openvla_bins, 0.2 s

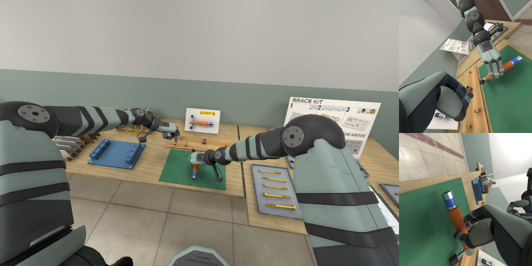R -15 150 666, -5 36 93, -99 -13 -1, 16, tips 13 25 104, 18 53 105, 3 53 105, -11 50 102. L -118 34 646, 20 68 71, -96 29 0, 0, tips 17 -37 67, 15 -41 105, 5 -36 62, -8 -34 55. Base. Camera 611, 0 -72 -69

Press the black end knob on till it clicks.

122 132 133 128 126 130 3 128 128 128 128 128 128 128 128 128 128 128 128 128 128 128 128 128 128 0 128 128 128 128 128 128 128 128 128 128 128 128 128 128 128
